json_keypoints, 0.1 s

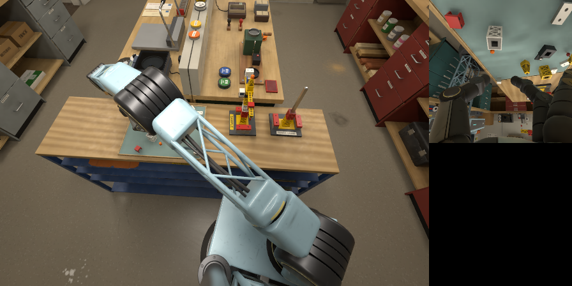R 417 658 962, -7 -53 -84, 99 -14 1, 43, tips 0 -34 176, 30 124 158, 0 32 178, -30 124 157. Base. Camera 3 222 1701, 47 13 -87, 28 -96 0
{"arm": {"points": [426.0, 721.2, 1063.4, 386.1, 662.1, 961.9, 448.5, 653.0, 962.2], "thumb": [0.0, -34.2, 175.9], "index": [30.3, 124.1, 157.6], "middle": [0.0, 32.2, 177.9], "ring": [-30.3, 124.4, 157.3]}, "base": [0.0, 0.0, 0.000]}

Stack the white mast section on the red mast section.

{"arm": {"points": [415.8, 747.3, 1032.5, 376.0, 689.1, 930.4, 438.6, 680.0, 930.8], "thumb": [0.0, -34.1, 176.0], "index": [30.3, 125.5, 157.0], "middle": [0.0, 32.5, 178.3], "ring": [-30.3, 124.6, 157.2]}}
